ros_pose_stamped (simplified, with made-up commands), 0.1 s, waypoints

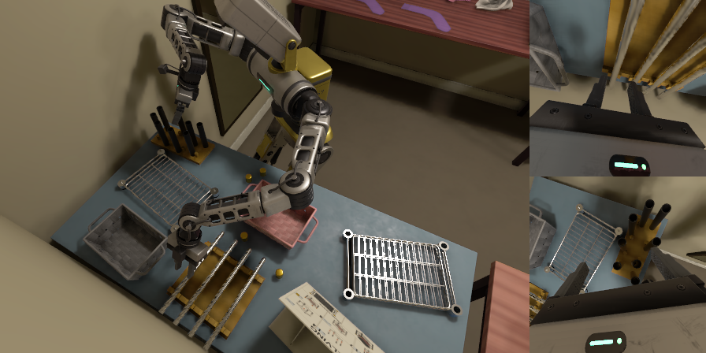R 419 -105 254, 46 -21 -87, -43 -90 -1, 110. L 618 388 97, 41 23 -88, -48 88 0, 38. Base. Camera 525 756 986, -26 -50 -82, -87 49 -2
right_pose: {position: {x: 0.4189, y: -0.1055, z: 0.2537}, orientation: {x: 0.942, y: -0.211, z: 0.254, w: 0.054}}
right_gripper: {position: 0.1100}
left_pose: {position: {x: 0.6180, y: 0.3880, z: 0.0971}, orientation: {x: -0.238, y: 0.941, z: 0.060, w: 0.234}}
left_gripper: {position: 0.0380}
base: {forward: 0.0000, left: 0.0000, turn_left: 0.000}

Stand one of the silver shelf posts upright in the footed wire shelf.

right_pose: {position: {x: 0.4187, y: -0.1060, z: 0.2536}, orientation: {x: 0.942, y: -0.211, z: 0.254, w: 0.054}}
left_pose: {position: {x: 0.6198, y: 0.3873, z: 0.0697}, orientation: {x: -0.246, y: 0.938, z: 0.057, w: 0.237}}
base: {forward: -0.0002, left: 0.0000, turn_left: 0.000}
